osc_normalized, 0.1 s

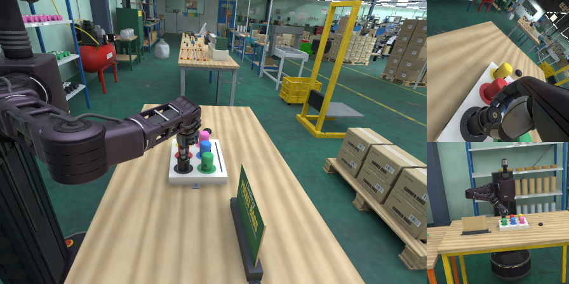R 469 -144 950, 0 0 -100, 25 97 0, 23, tips 12 20 105, 20 55 105, 5 55 105, -9 35 47, -18 35 43. Base. Camera 368 -772 1343, 26 84 -48, 96 -26 7

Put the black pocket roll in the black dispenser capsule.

[0.000, 0.000, 0.000, 0.000, 0.000, 0.000, 0.79, 0.000, 0.000, 0.000, 0.000, 0.000, 0.000, 0.000, 0.000, 0.000, 0.000, 0.000, 0.000, 0.000, 0.000, 0.000, 0.000, 0.000, 0.000]
